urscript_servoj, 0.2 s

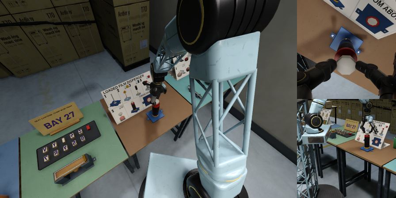R joints -34 26 -9 119 7 35 36, 558 249 1010, 1 1 -100, 96 -28 0, 36, tips 0 -32 176, 30 104 173, 0 28 178, -30 100 174. Torso joints 565. Camera 15 217 1709, 61 10 -79, 16 -99 0
servoj([-0.5966, 0.4452, -0.1628, 2.0846, 0.1299, 0.6126, 0.6301])
rq_move(194)
set_thumb([0.000, -0.032, 0.176])
set_index([0.030, 0.104, 0.173])
set_middle([0.000, 0.028, 0.178])
set_ring([-0.030, 0.100, 0.174])
set_torso([0.565])

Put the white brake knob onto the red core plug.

servoj([-0.6954, 0.4519, -0.2852, 2.0910, 0.2098, 0.6222, 1.0011])
rq_move(219)
set_thumb([0.000, -0.021, 0.173])
set_index([0.030, 0.108, 0.170])
set_middle([0.000, 0.010, 0.172])
set_ring([-0.030, 0.098, 0.175])
